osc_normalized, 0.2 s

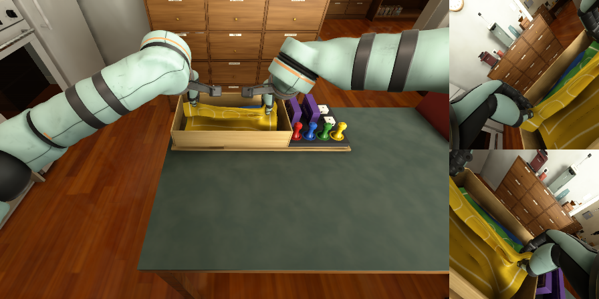R 689 -106 74, 5 0 -100, 100 -3 5, 0, tips 10 38 102, 17 44 104, 3 48 105. L 698 77 96, 17 0 -99, -99 2 -17, 0, tips 13 -36 103, 18 -44 105, 4 -44 104. Base. Head 0 28. Camera 268 0 401, 66 0 -75, 0 -100 0

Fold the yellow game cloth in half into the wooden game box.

[-0.003, 0.000, 0.001, 0.000, 0.000, 0.000, 1.00, 0.000, 0.000, 0.000, 0.000, 0.000, 0.000, 0.000, 0.000, 0.000, -0.004, 0.000, -0.004, 0.001, -0.021, 0.000, 1.00, 0.000, 0.000, 0.000, 0.000, 0.000, 0.000, 0.000, 0.000, 0.000, 0.000, 0.000, 0.000, 0.000, 0.000]
